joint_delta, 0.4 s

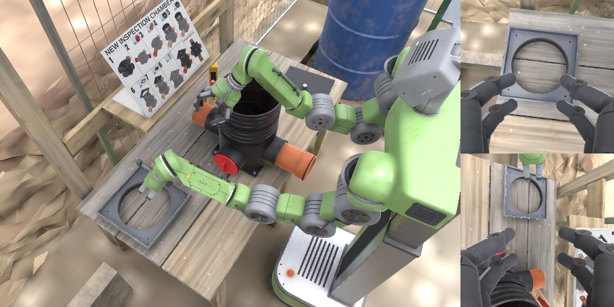R joints -23 16 80 42 54 -131 71, 605 58 536, 47 32 -82, 87 -3 49, 51, tips 19 -34 147, 18 34 146, -18 34 146, -18 -34 147. L joints 10 23 44 46 36 -102 113, 721 289 316, 47 0 -89, 0 -100 0, 52, tips 18 34 146, 18 -33 147, -18 -34 146, -18 34 147. Torso joints 690. Base. Camera 180 720 1474, 25 -49 -83, -89 -46 0

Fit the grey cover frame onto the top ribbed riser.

R501498502501502499500501t500499500i500500500m500500500r500500500 L499499501501499499501501t500500500i500500500m500500500r500500500 B524597474
